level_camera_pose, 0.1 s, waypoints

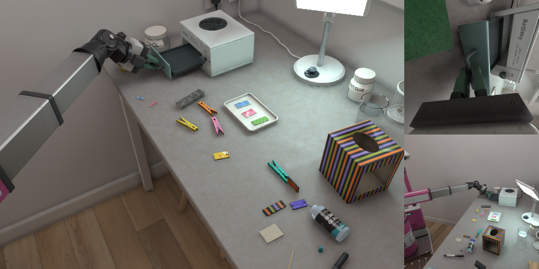R -203 645 1041, 68 63 38, 55 -78 30, 12. Camera 690, -4 69 72, 100 6 0
R449661510568563538555422530012

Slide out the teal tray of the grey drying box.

R449661510568563538554422532024
